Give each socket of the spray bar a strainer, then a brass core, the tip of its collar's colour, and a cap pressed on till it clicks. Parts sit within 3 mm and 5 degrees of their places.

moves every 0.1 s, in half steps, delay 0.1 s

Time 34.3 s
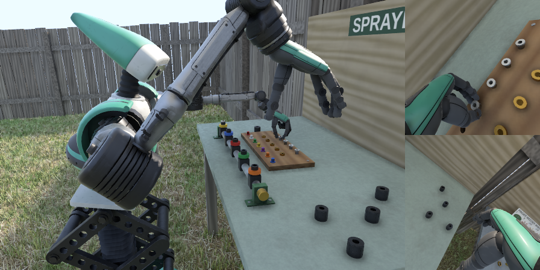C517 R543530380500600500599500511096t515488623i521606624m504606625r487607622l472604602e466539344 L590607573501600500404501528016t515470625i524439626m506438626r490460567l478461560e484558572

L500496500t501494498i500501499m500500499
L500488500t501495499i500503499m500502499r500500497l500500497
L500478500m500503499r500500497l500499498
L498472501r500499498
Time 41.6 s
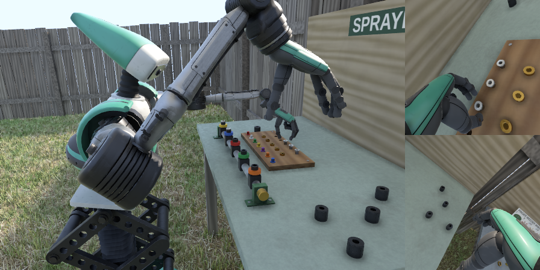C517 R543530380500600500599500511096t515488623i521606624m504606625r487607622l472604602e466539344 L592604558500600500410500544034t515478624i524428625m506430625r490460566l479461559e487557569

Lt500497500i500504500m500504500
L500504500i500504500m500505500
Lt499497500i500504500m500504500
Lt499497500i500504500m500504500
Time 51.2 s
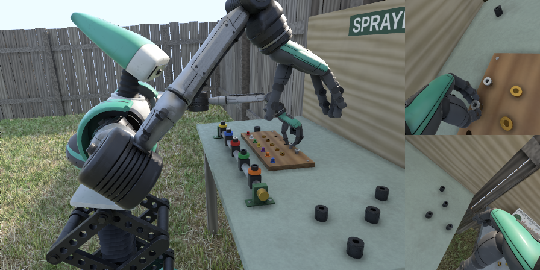C517 R543530380500600500599500511096t515488623i521606624m504606625r487607622l472604602e466539344 L594605543500600501414500551015t515469625i524439626m506439625r490459561l478460555e490558564

L489460491t500493498
L475452478500502500500
L455446463m500503499
L436448447r500499499l501500499e458478548
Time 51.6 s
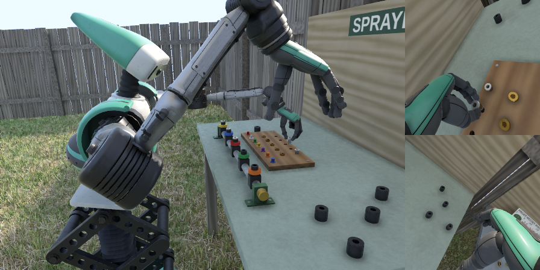C517 R543530380500600500599500511096t515488623i521606624m504606625r487607622l472604602e466539344 L590596540500600501414500552014t514468625i524439626m506438626r490459561l478460555e489555567

L426456439t501493498e457478547
L421464435498500501500e460482540
L420470434r500500499e464486532
L420474434
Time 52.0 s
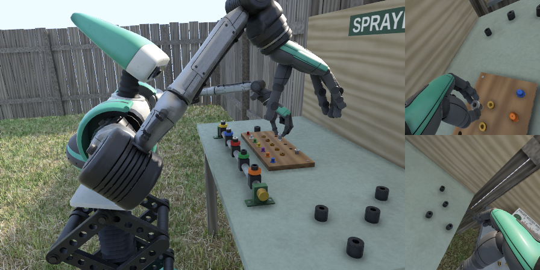C517 R543530380500600500599500511096t515488623i521606624m504606625r487607622l472604602e466539344 L575588528501600501414501552014t514468624i524439626m507439626r490458560l479460554e480551577

L419478432
L419480432
L419480432
L419482429
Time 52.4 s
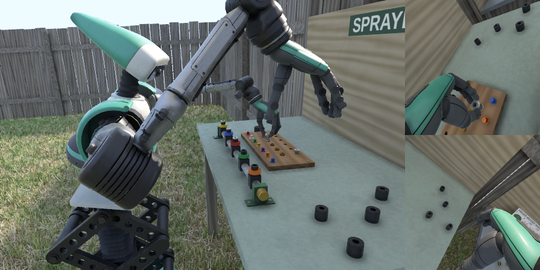C517 R543530380500600500599500511096t515488623i521606624m504606625r487607622l472604602e466539344 L558583514501600501414501552014t514468624i524439626m507439626r490459559l479460554e474549582

L419484429e493486505
L421488431e498484501
L422490437e504486495
L433494445e505492497
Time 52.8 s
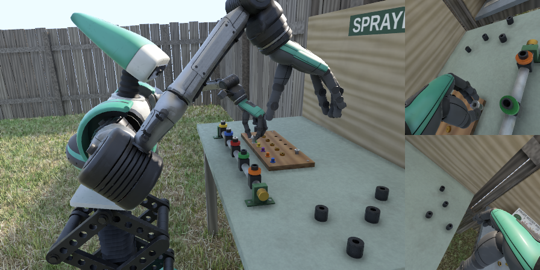C517 R543530380500600500599500511096t515488623i521606624m504606625r487607622l472604602e466539344 L542581500501600500414501551014t514468624i524439626m507439626r490459559l479460554e472547583

L448494456
L466498472
L486498487
hold
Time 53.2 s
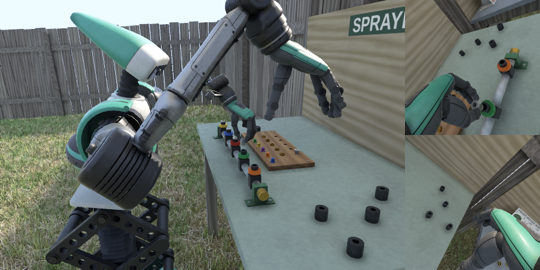C517 R543530380500600500599500511096t515488623i521606624m504606625r487607622l472604602e466539344 L532580492501600500414501552014t514468624i524439626m507439626r490459559l479460554e474545582

Lt502493499m499504498
L500500500498500501500
hold
hold
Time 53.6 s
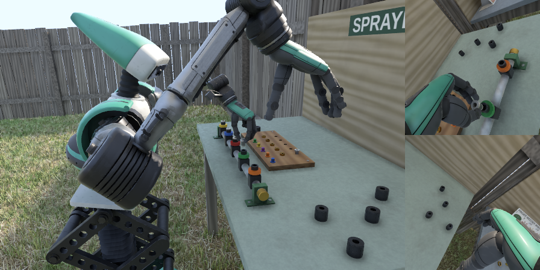C517 R543530380500600500599500511096t515488623i521606624m504606625r487607622l472604602e466539344 L532580492500600500414501552014t515469625i524439626m506439625r490459559l479460554e474545582

L502512499
L503524498
L502532499
L500532500
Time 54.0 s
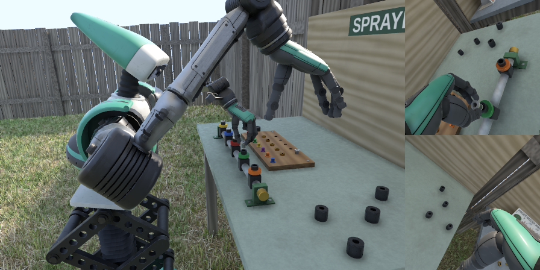C517 R543530380500600500599500511096t515488623i521606624m504606625r487607622l472604602e466539344 L532583492500600500414501552014t516469625i524439626m506439625r490459559l479460554e474546582

L498528501t500493498m500502499
L499520498
L499512498
hold
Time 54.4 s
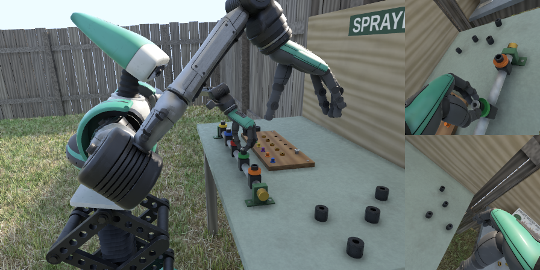C517 R543530380500600500599500511096t515488623i521606624m504606625r487607622l472604602e466539344 L532588492500600499414501552014t515468625i524439626m506439625r490459559l479460554e474549582

hold
Lt500495498i500503499
Lt500498500i500501500m500501500
Lt500501500i500499500m500499500
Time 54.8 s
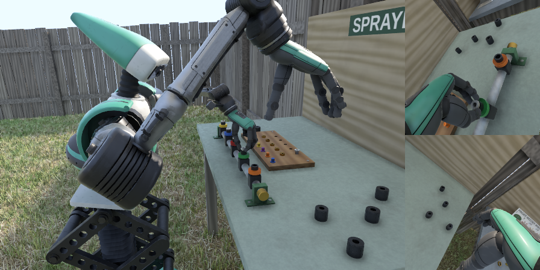C517 R543530380500600500599500511096t515488623i521606624m504606625r487607622l472604602e466539344 L532588492500600499414501552014t515469624i524439626m506439625r490459559l479460554e474549582

Lt500501500i500498500
Lt500502500i500498500m500498500
Lt500502500i500497500m500497500
Lt500505500i500494500m500494500r500500501l500500501
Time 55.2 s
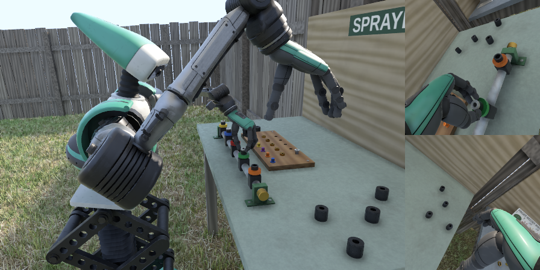C517 R543530380500600500599500511096t515488623i521606624m504606625r487607622l472604602e466539344 L532589492500600500414501552019t515471625i524437626m506437625r490459559l479460554e474549582

Lt500510500i500489500m500489501r500500502l500500502
Lt500508500i500491500m500492501
Lr500500502
Li500499500r500500502l500500502
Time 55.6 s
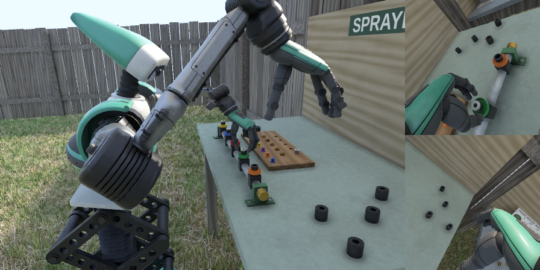C517 R543530380500600500599500511096t515488623i521606624m504606625r487607622l472604602e466539344 L532589492500600499414501552037t515479625i524427626m506427626r490459561l478460556e474549582

Lr500500502
Lr500500502
Lr500500502l500500501
L500496500
L500486500r500501501
L501474502r500501501l500501501
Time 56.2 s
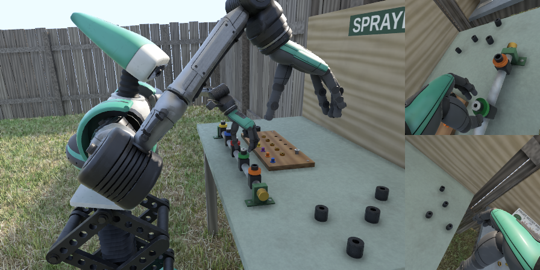C517 R543530380500600500599500511096t515488623i521606624m504606625r487607622l472604602e466539344 L532588492500600500414501552039t514480625i524426626m506427626r490459565l478460558e474549582

L510466508
L525464515
L552478530l501500501e502490499
L577494544e505496497
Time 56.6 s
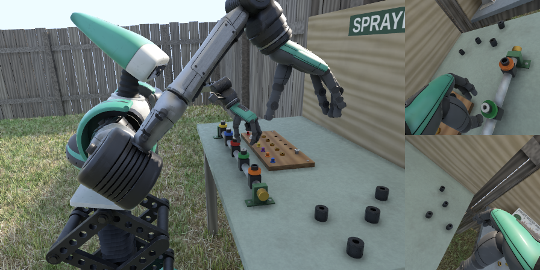C517 R543530380500600500599500511096t515488623i521606624m504606625r487607622l472604602e466539344 L536582494500600500414501552039t514480625i524426626m506427626r490460566l478461559e474547582

L588514553e508508494
L591526554e513516491
L591532554e516516489
L591534554e520516484
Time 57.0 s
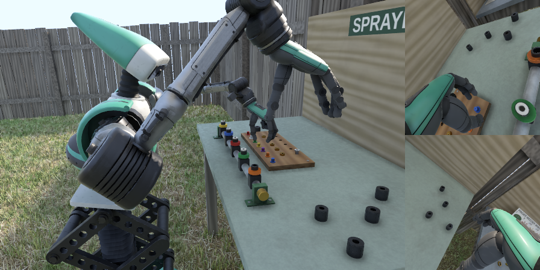C517 R543530380500600500599500511096t515488623i521606624m504606625r487607622l472604602e466539344 L554585504500600499414500552039t515480625i524426626m506427626r490460566l479461560e476548580

L591538554e525518480
L591538554e528516473
L588544553e533520467
L590536552e536516461
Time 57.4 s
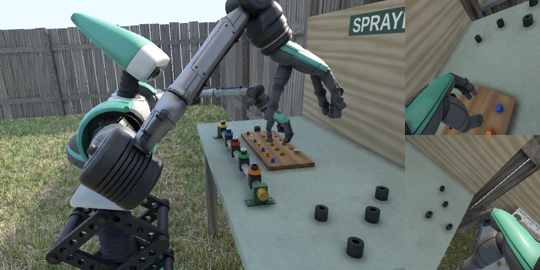C517 R543530380500600500599500511096t515488623i521606624m504606625r487607622l472604602e466539344 L573593515499600499414500552039t515480625i524426626m506427626r490460566l479461560e481552576

L586540550e541518454
L583532547
L568524538
L549512529
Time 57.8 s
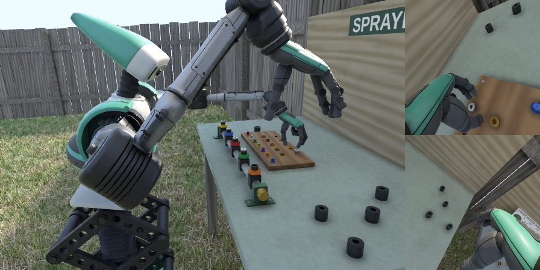C517 R543530380500600500599500511096t515488623i521606624m504606625r487607622l472604602e466539344 L590600525499600499415500552039t514480625i524426626m506427626r490460566l479461560e490555566

L525504515
L508500504
hold
hold
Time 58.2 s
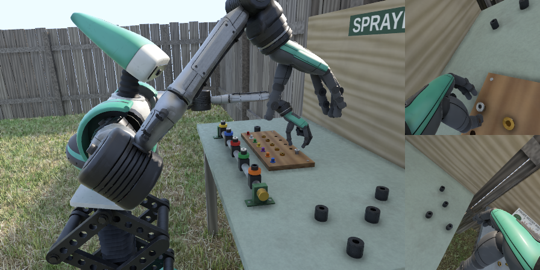C517 R543530380500600500599500511096t515488623i521606624m504606625r487607622l472604602e466539344 L595601527500600499415500552039t515480625i524426626m506427626r490460566l479461560e494556560

L500514500502498499500t500495500i500505500m501504500
L500528500t500493500i500507500m501506500
L500532500i500507499m500506499
L500522500t500494499i500507499m500506499
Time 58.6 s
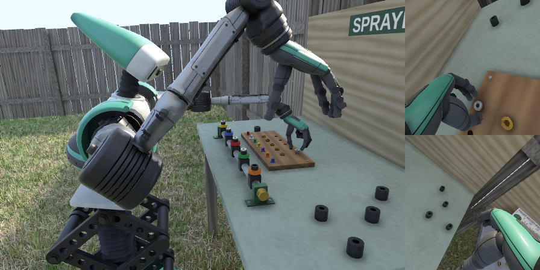C517 R543530380500600500599500511096t515488623i521606624m504606625r487607622l472604602e466539344 L595605527500600500414500551029t515475625i524432626m507431626r490460566l479461560e493557560

L499510498t500494500i500506500m500506500
hold
Lt500496500i500505500m500505500
Lt500499500i499506500m500506500
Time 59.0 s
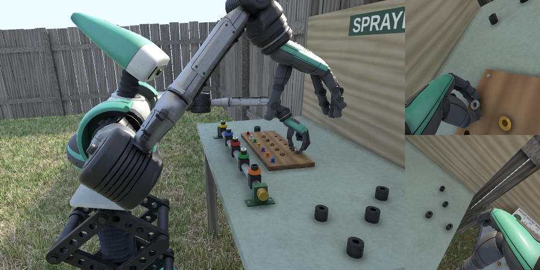C517 R543530380500600500599500511096t515488623i521606624m504606625r487607622l472604602e466539344 L595607527500600500414500551017t515470625i524438626m506437626r490460566l479461560e493558560

Lt500498500i499502500m500501500
Lt501493498i499501499m500502499r500500499l500500499
Lt501490497r500500497l500500497
L500496500t501490498i500504499m500504499
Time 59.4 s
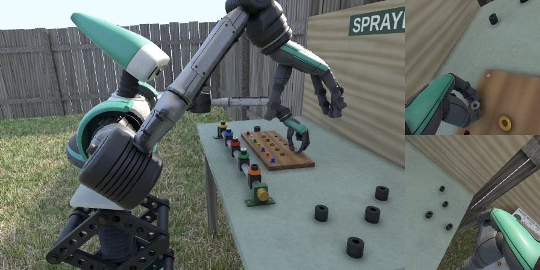C517 R543530380500600500599500511096t515488623i521606624m504606625r487607622l472604602e466539344 L595607527500600500414500551015t515469625i524439626m507439626r490460565l479460559e493558560

L500488500t500492498m500505498r500500497l501500498
L500480500t500493499r500500497l501499498
L497472499t500493498l500500498
L493462493
